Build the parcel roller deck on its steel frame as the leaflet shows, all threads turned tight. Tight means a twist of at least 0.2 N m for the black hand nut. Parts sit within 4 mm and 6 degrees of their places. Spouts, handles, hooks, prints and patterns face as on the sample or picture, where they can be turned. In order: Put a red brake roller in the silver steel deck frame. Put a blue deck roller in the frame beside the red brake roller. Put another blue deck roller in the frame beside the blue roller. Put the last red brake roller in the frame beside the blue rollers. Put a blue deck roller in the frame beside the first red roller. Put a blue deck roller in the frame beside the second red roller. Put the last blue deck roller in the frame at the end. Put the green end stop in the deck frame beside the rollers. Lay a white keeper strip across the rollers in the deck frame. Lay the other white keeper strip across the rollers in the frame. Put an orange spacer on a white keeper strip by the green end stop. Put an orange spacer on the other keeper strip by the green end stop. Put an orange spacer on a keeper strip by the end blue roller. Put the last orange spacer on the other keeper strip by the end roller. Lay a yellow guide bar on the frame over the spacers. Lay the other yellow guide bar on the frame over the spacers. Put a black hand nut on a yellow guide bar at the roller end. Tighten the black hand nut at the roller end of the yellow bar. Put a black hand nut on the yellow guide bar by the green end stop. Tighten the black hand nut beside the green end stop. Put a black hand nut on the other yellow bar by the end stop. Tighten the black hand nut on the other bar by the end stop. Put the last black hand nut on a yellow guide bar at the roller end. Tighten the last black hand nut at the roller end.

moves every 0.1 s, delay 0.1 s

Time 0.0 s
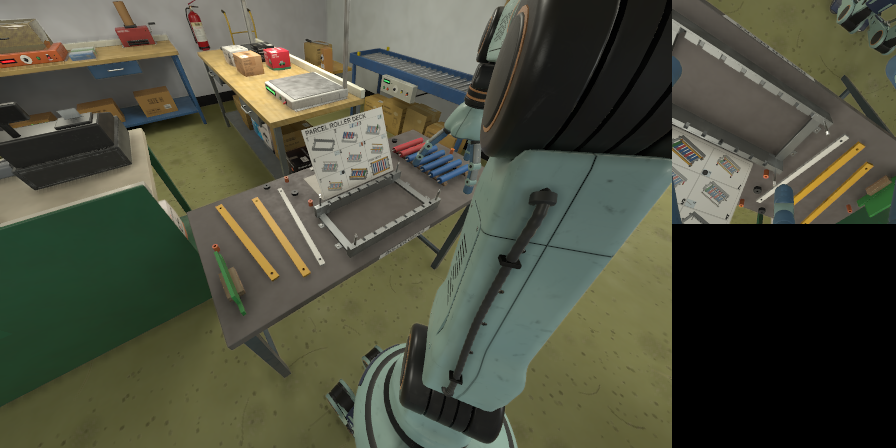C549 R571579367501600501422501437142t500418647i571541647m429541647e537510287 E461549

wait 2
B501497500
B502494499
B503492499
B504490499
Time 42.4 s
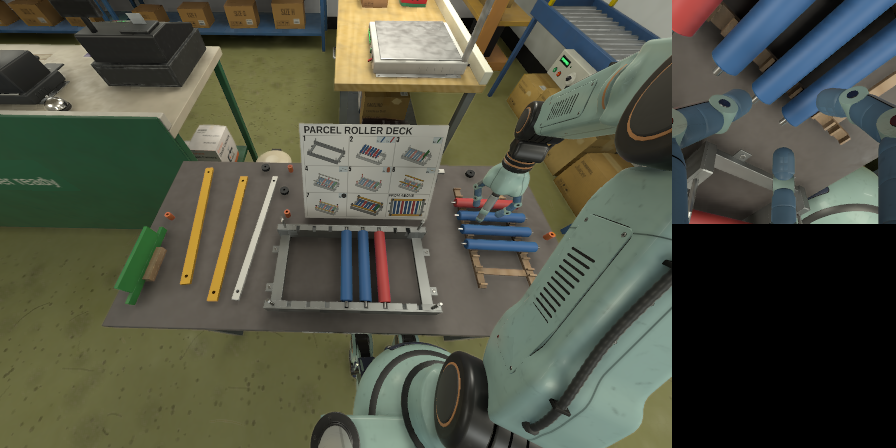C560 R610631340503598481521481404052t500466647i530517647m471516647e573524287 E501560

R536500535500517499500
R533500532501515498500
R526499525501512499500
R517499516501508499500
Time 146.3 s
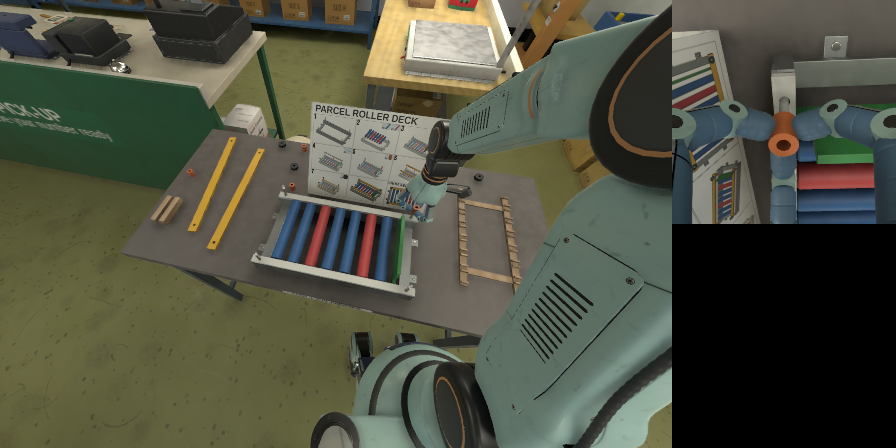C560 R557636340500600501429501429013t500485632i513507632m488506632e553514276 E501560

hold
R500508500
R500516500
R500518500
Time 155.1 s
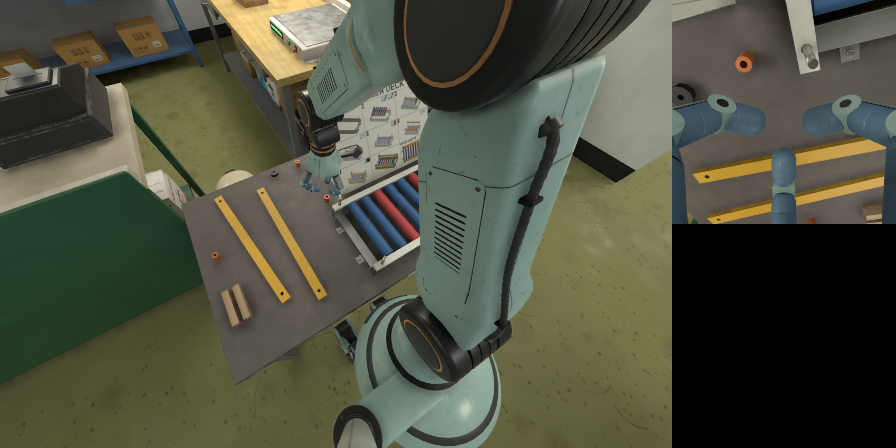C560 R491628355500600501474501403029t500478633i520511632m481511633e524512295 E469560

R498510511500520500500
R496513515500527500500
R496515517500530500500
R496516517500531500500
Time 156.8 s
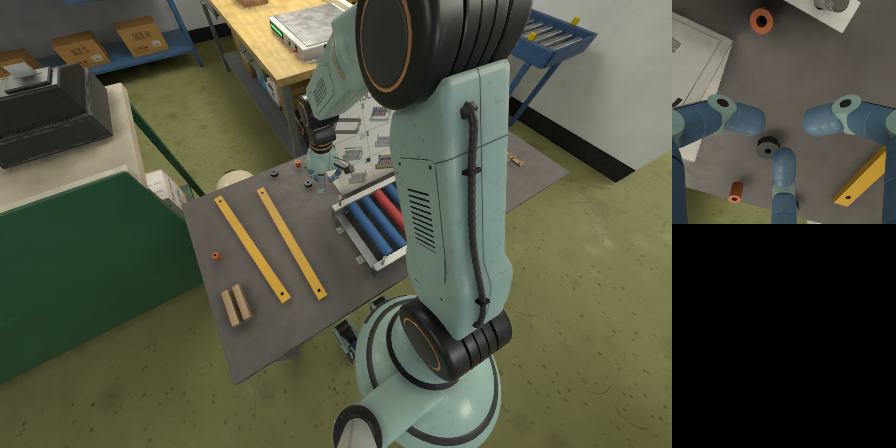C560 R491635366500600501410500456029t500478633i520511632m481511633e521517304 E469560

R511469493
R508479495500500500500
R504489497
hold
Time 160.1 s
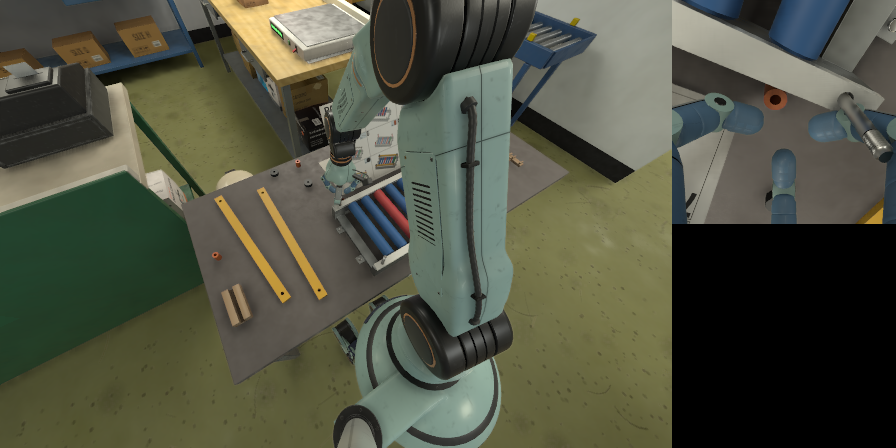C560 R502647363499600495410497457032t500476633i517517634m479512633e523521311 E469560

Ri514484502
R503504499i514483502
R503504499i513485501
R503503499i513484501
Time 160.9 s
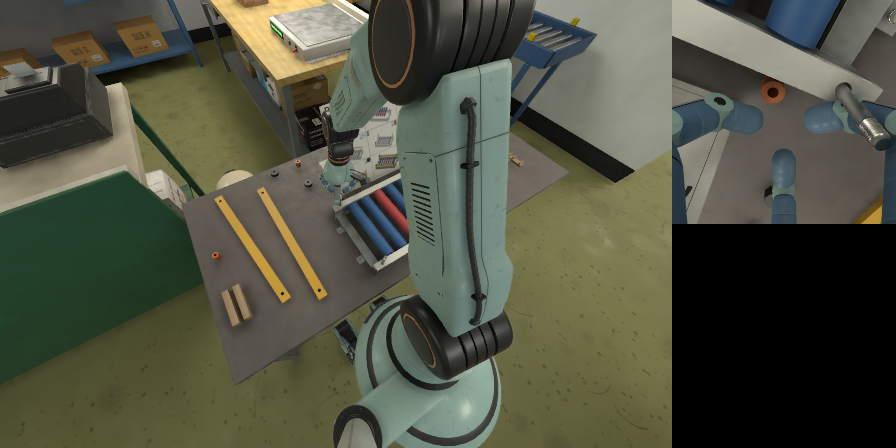C560 R501647363499600496410497457032t500476633i521511634m480512633e522521311 E469560

hold
Ri509487499
Ri509487499
hold
Ri509488499
R505501499
R505494499i508488499
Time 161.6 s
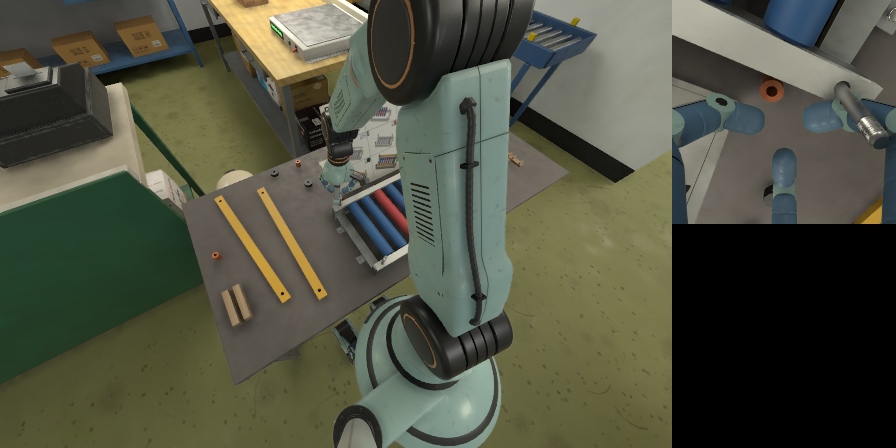C560 R501647363499600496410497457031t500477633i521510633m480512633e522521311 E469560

R505485499
R505476500501497500500i507488498
R505471501502496500500i506488497
R506484502502496500500i505488496
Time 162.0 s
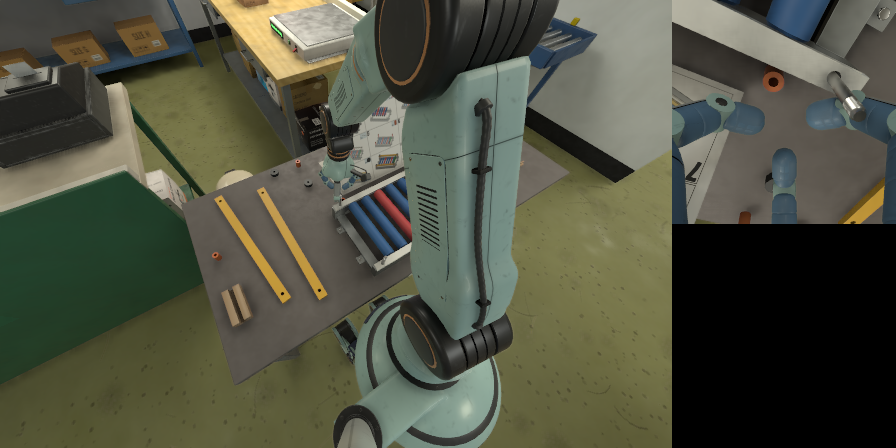C560 R501638364500600499410499456031t500477633i523509633m480512633e524517306 E469560

R506504503502496500500i504489497
R505510502i504490498
Ri504490499
hold
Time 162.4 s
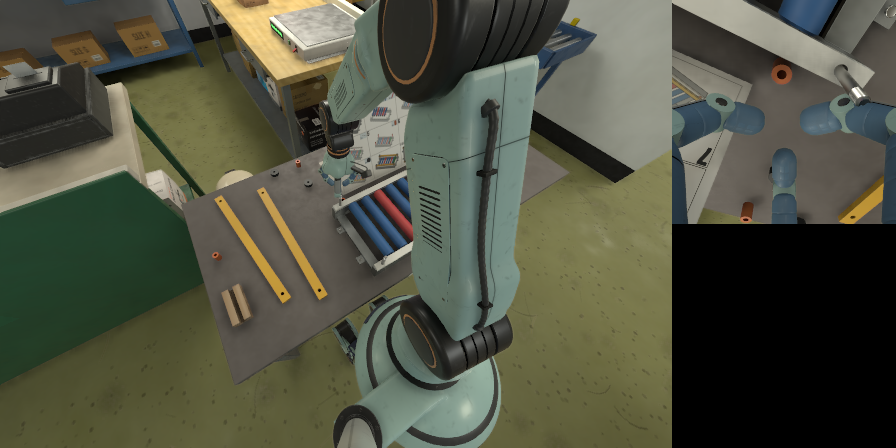C560 R501640365501600500411501455029t500477633i519509631m480512633e524518306 E469560

R505501498501497501500i507492500
Ri508492501
Ri509493501
R507506497
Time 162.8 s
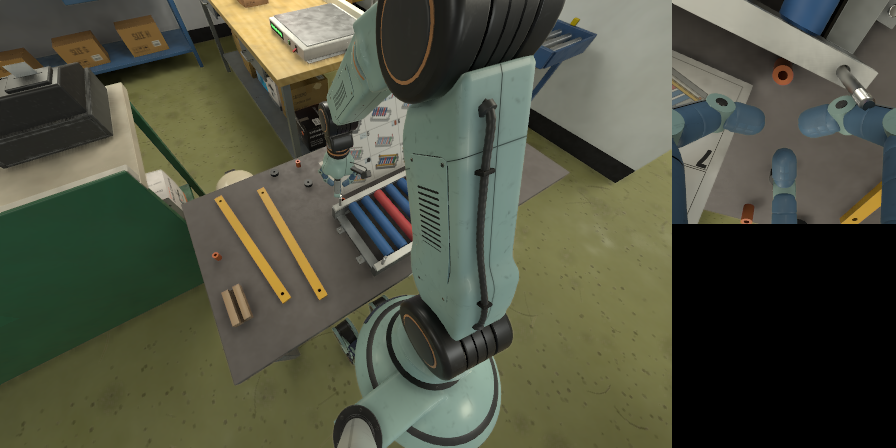C560 R501640365501600501411501455028t500477633i518509631m480512633e524518306 E469560

R508512496i509493501
R511521494i510492502
R513531492i512492503
R513533492i514491503
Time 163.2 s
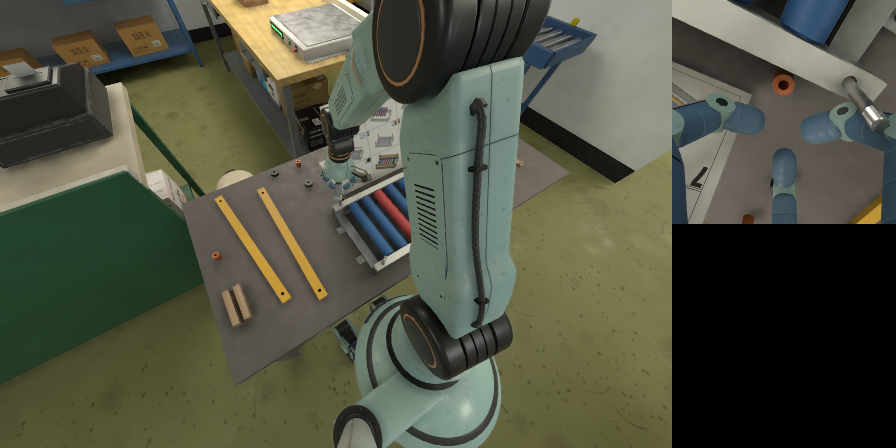C560 R503648364501600499410501456030t500477633i516516630m480512633e523521310 E469560

R511528496i512488503
R510533497i514487505
R501501502500500500500i517490508
R501500503501500500500t500499500i516487510m499500500
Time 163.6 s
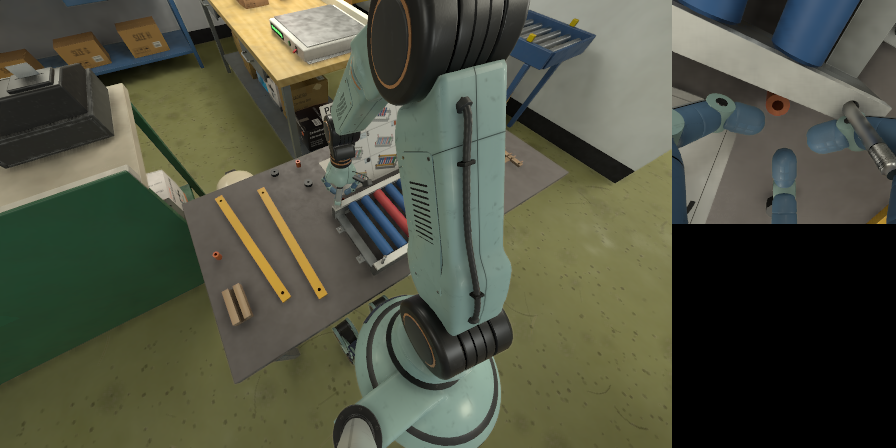C560 R503648363501600493409498458031t500477633i517516630m480512633e522522312 E469560

R503504501i514487506
Ri510486504
Ri510485503
Ri511485502
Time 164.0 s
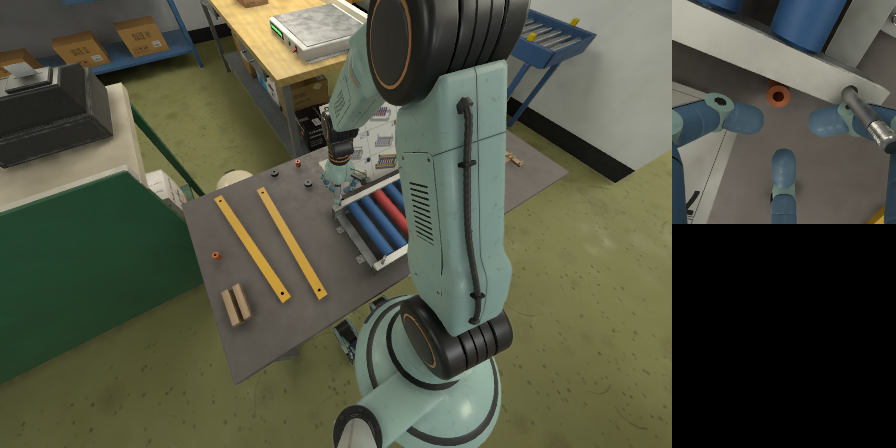C560 R502647364501600495409499459033t500476633i521515634m480512633e522522312 E469560

R504505499i511484502
R504504499i511484501
R504504499i510484501
R503504499i510484500
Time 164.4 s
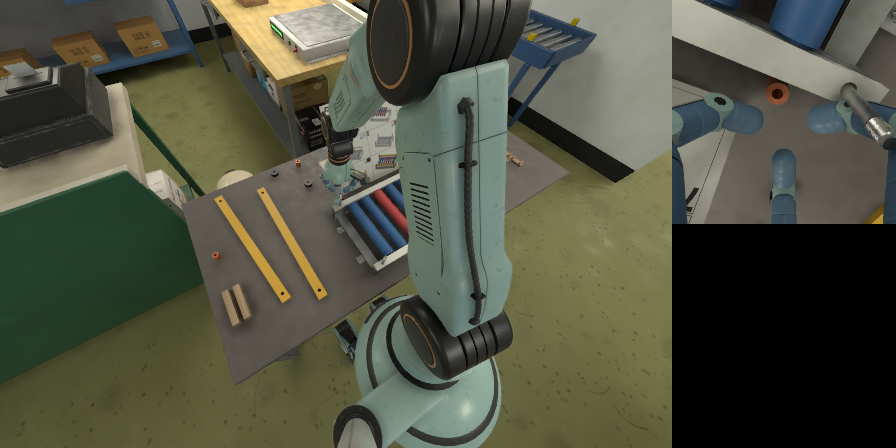C560 R501647364501600496409499459033t500476633i522513634m479512633e522522311 E469560

R503503499
Rt500501500i502491499m501499500
Ri502493499m501500500
Ri502493499
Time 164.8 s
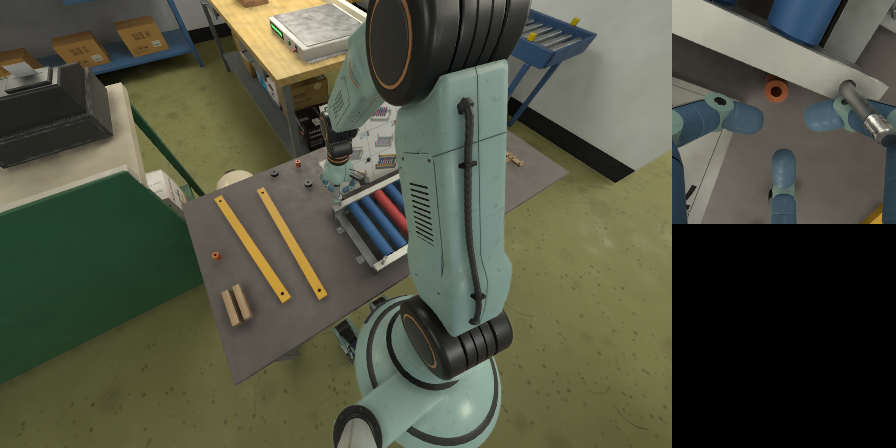C560 R501647364501600496409499458031t500477633i520512633m480511633e522522311 E469560

Ri503493499
hold
Ri503492500
hold
R503501500
R503493500
R504484500
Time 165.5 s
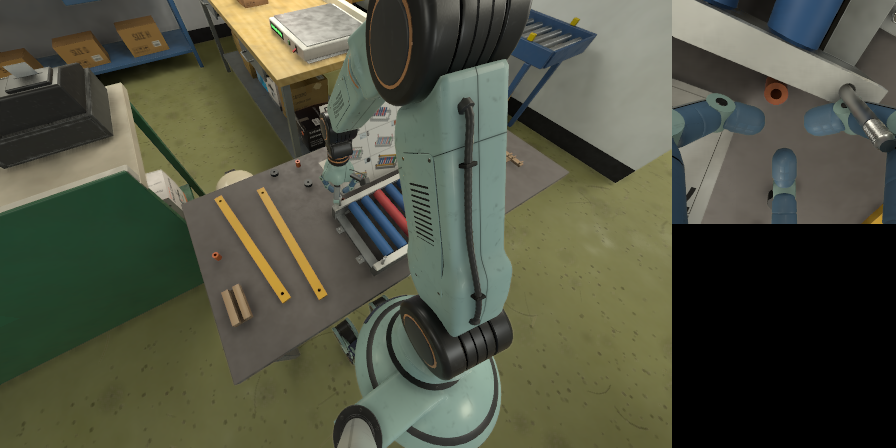C560 R501647364501600496409499458030t500477633i520512633m480512633e522521310 E469560

R504474500501497501500
R503471501502496501500i503491498
R503487502502495501500
R502507501502496501500
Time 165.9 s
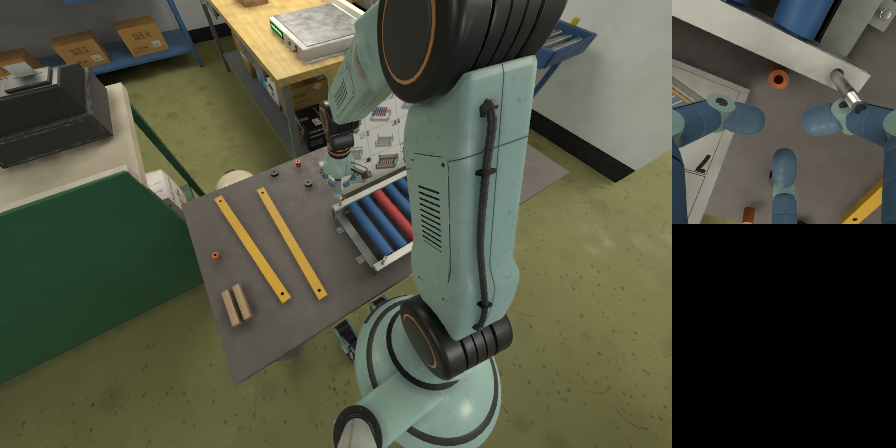C560 R501638364500600500410500456028t500477633i518508632m480512633e524517305 E469560

R501512499i507498501
R501508496501498500500i510500504
Ri510504505
Ri511506506
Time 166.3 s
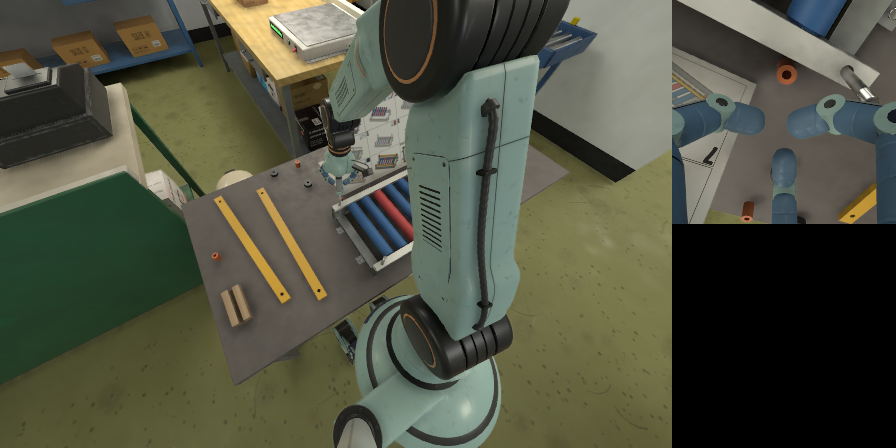C560 R501639365500600499412499453025t500477633i515502628m480512633e524518306 E469560

R502507495i512507506
R503512494i514509507
R504519493i516508507
R506529490i517509507
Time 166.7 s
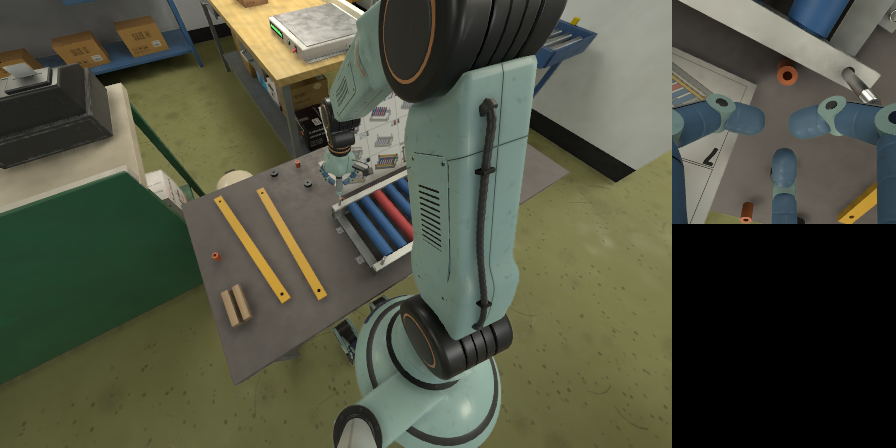C560 R502641366499600498412498453025t500477633i514504629m480512633e523519308 E469560

R508539486i518510507
R507544483i520512508
R501534491i511514505
R501532495i514514511
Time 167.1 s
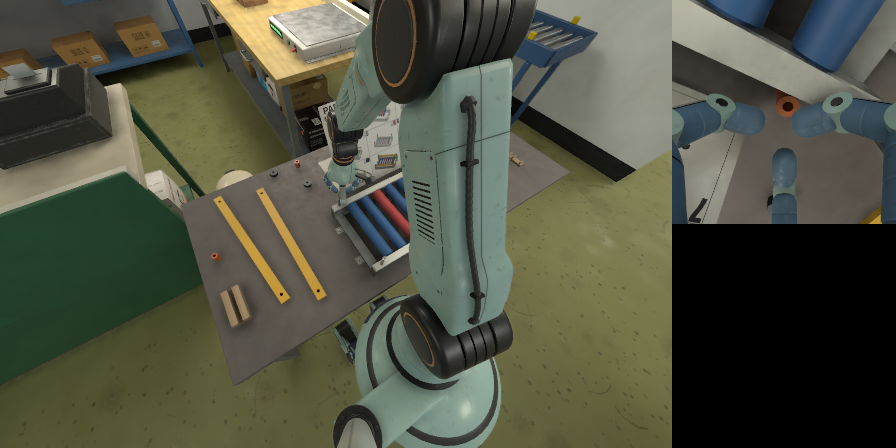C560 R504649364499600497412497452025t500477633i515502620m480512633e522522313 E469560

R501534498t500506500i512514516m504497500
R499501503500500500500t500499500i511511516m499500500
Ri512512519
Ri511512515
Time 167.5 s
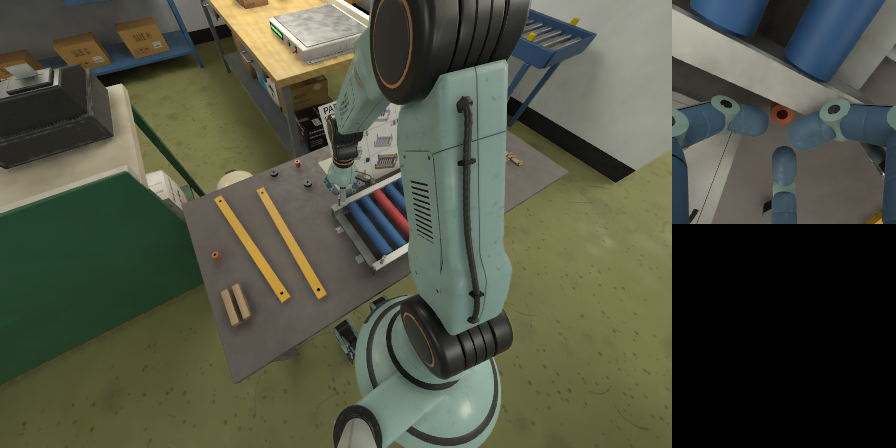C560 R504648364499600492413495452027t500479633i521507628m482511633e523522312 E469560

Ri509512513
Ri510513514
Ri510514513
R498508499i511515512
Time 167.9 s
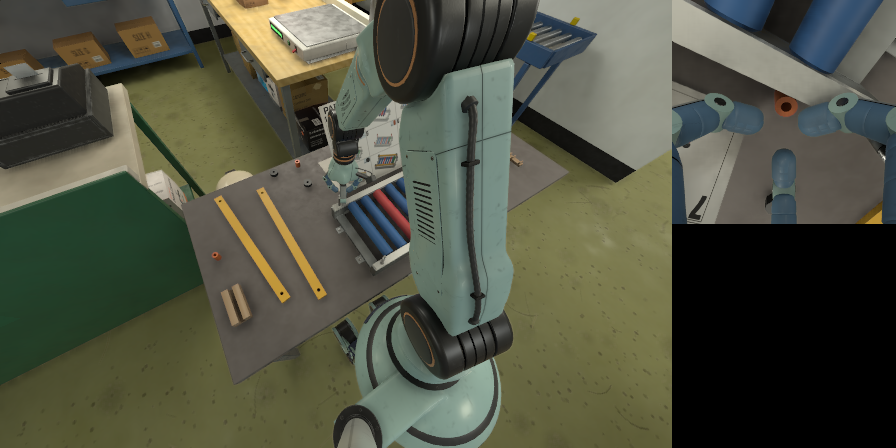C560 R504647364499600494413496451030t500476633i520508630m480512633e523521312 E469560

R498508499i510516512
R499507499i511516510
hold
R498507498t500501500m501500500
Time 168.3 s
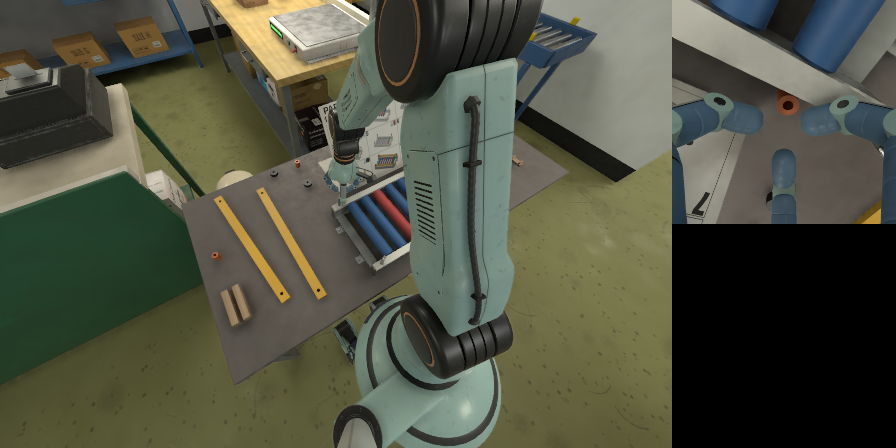C560 R505647364498600495413496451030t500476633i518511633m480512633e523521311 E469560

hold
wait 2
R498498501i512514509
R499486503i512514508
R498470503501501499500
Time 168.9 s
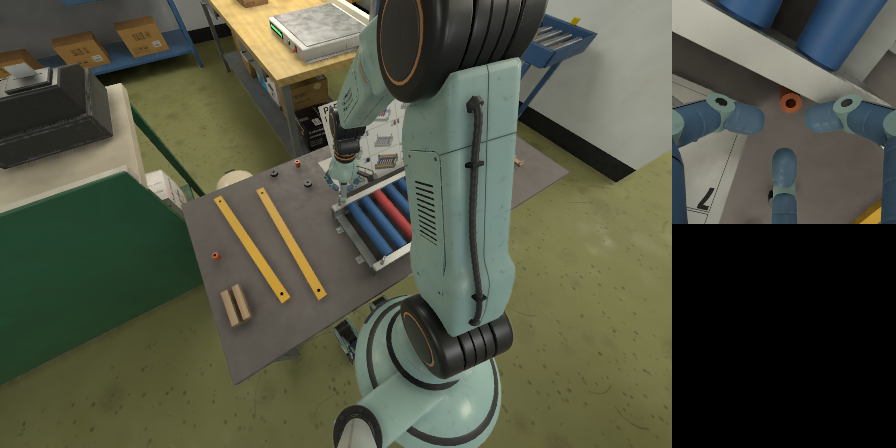C560 R505643365499600496413497451037t500477633i528518641m480512633e524520310 E469560

R496458501500500499500t500491501i515514500m491505501
R495465497498497500500t500488507i525520506m481511514
R495480494496494501500t500470513i536526502m476513512
R497492492495493501500t500472512i522512504m476513510
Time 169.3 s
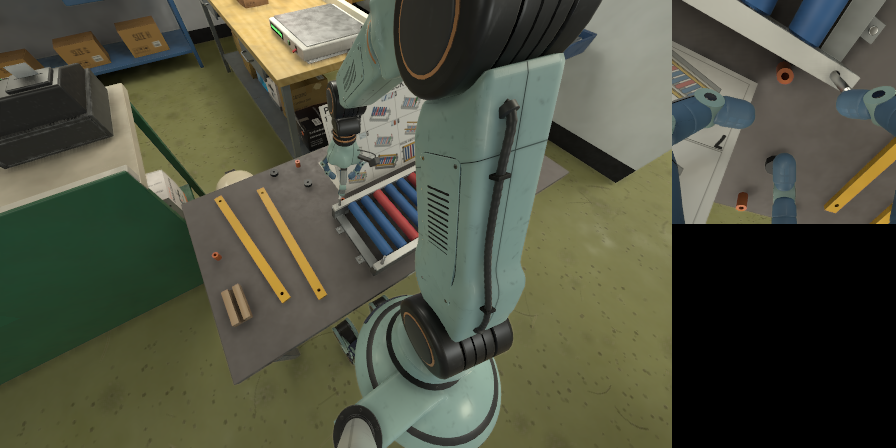C560 R504631364498600493416495447077t500463640i549535646m465521644e526515303 E469560

R498497492496493501500i505497501m485508503
R498499492497493501500i492489501
R498499492496492500500i491490501
R499499492496492500500
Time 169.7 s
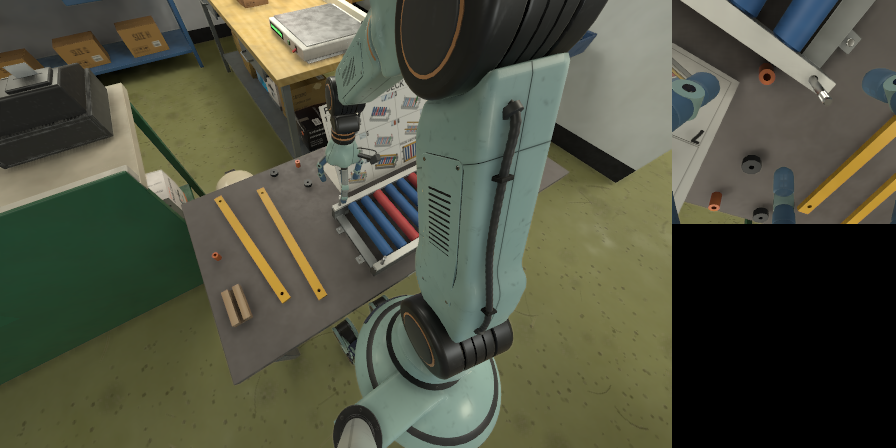C560 R503630360499599486423490437102t500442647i552531647m450529647e526515303 E469560

R499500493496493500500
R498500492496493500500
R498500492496493500500
R498500492496493500500
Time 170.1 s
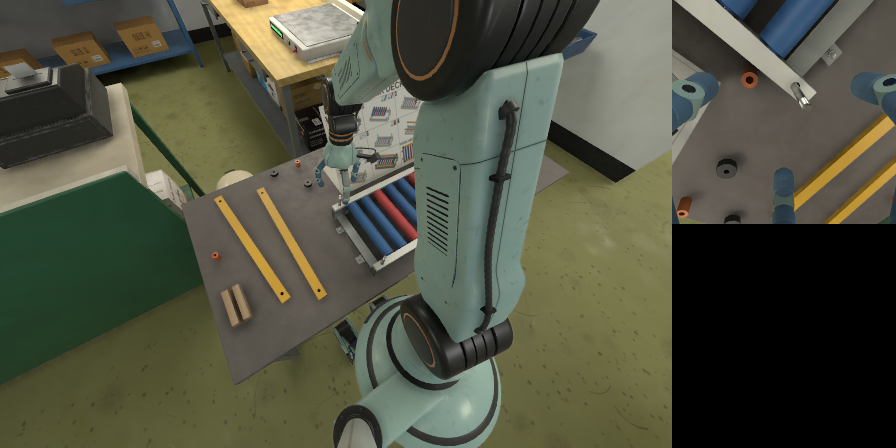C560 R502629356500598481430487430100t500442647i551529647m450529647e525516303 E469560

R498500492497493500500
R499500492497494500500
R499501493496494500500
R498505494497495500500
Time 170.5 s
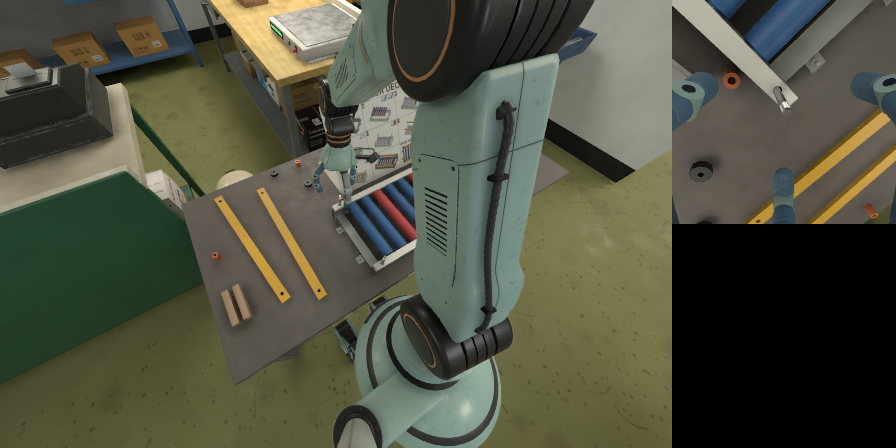C560 R501630353503597476438483424100t500442647i551529647m450529647e524516304 E469560

R498509496498496500500
R500511498
R500511499
R500510500
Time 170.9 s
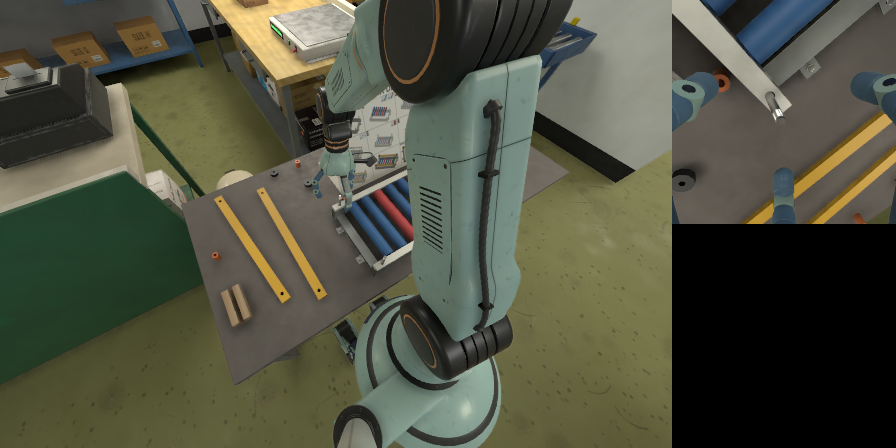C560 R501634352503597475440482422100t500442647i551529647m450529647e523518306 E469560

R500509500
R500505500
R500502500
hold
